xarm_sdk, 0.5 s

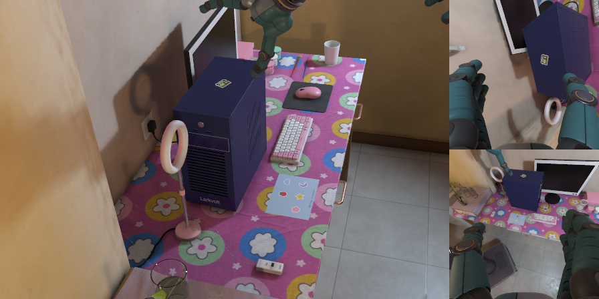R 599 -203 1374, 37 74 -57, 87 -50 -8, 202, tips 0 -119 232, 37 116 235, 0 116 235, -37 116 235. L 836 345 1323, 70 27 -66, -63 -22 -75, 202, tips 0 119 231, 37 -117 235, 0 -117 235, -37 -117 234. Camera -458 996 2009, 73 -33 -61, -46 -89 -7
right.set_servo_cartesian([599.2, -203.0, 1374.2, -172.2, -55.0, 53.8])
right.set_gripper_position(850)
right.move_thumb(0.0, -119.1, 232.1)
right.move_index(36.8, 116.4, 234.7)
right.move_middle(0.0, 116.4, 234.7)
right.move_ring(-36.8, 116.4, 234.7)
left.set_servo_cartesian([835.6, 345.3, 1322.9, -131.6, 1.0, -69.3])
left.set_gripper_position(850)
left.move_thumb(0.0, 119.4, 231.4)
left.move_index(36.8, -117.0, 234.6)
left.move_middle(0.0, -116.9, 234.6)
left.move_ring(-36.8, -116.7, 234.4)

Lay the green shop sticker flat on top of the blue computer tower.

right.set_servo_cartesian([598.3, -203.5, 1374.4, -172.2, -55.0, 53.8])
right.move_index(36.8, 116.3, 234.7)
right.move_middle(0.0, 116.3, 234.7)
left.set_servo_cartesian([832.5, 345.0, 1324.3, -131.6, 0.9, -69.3])
left.move_thumb(0.0, 119.3, 231.5)
left.move_index(36.9, -116.5, 234.7)
left.move_middle(0.0, -116.5, 234.7)
left.move_ring(-36.9, -116.7, 234.5)
